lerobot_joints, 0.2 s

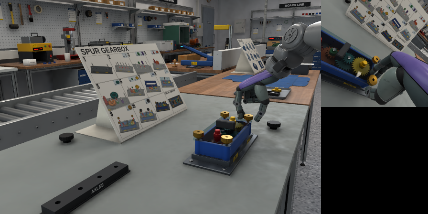R joints 18 83 109 20 -52 -35, 714 -146 923, -1 -1 -100, 99 16 -1, 29, tips 15 25 122, 24 70 123, 6 70 123, -8 31 76, -18 32 66. Torso joints 692. Base. Camera 304 483 1137, 77 -59 -25, -62 -79 -2
{"j1.pos": 17.7, "j2.pos": 83.4, "j3.pos": 108.9, "j4.pos": 19.8, "j5.pos": -51.6, "j6.pos": -34.9, "grip.pos": 32, "thumb_x.pos": 15.1, "thumb_y.pos": 25.3, "thumb_z.pos": 122.3, "index_x.pos": 23.9, "index_y.pos": 69.7, "index_z.pos": 122.8, "middle_x.pos": 5.9, "middle_y.pos": 69.6, "middle_z.pos": 123.0, "ring_x.pos": -8.5, "ring_y.pos": 31.0, "ring_z.pos": 75.8, "little_x.pos": -18.0, "little_y.pos": 31.9, "little_z.pos": 66.4, "t1.pos": 692.0, "forward.pos": 0.0, "left.pos": 0.0, "turn_left.pos": 0.0}

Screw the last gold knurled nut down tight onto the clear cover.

{"j1.pos": 21.0, "j2.pos": 83.9, "j3.pos": 148.5, "j4.pos": 33.6, "j5.pos": -65.8, "j6.pos": -66.3, "grip.pos": 31, "thumb_x.pos": 15.3, "thumb_y.pos": 25.3, "thumb_z.pos": 122.3, "index_x.pos": 23.9, "index_y.pos": 69.3, "index_z.pos": 122.8, "middle_x.pos": 5.9, "middle_y.pos": 69.5, "middle_z.pos": 123.1, "ring_x.pos": -8.4, "ring_y.pos": 31.2, "ring_z.pos": 77.7, "little_x.pos": -18.0, "little_y.pos": 32.7, "little_z.pos": 71.0, "t1.pos": 692.0, "forward.pos": -0.1, "left.pos": 0.0, "turn_left.pos": 0.0}
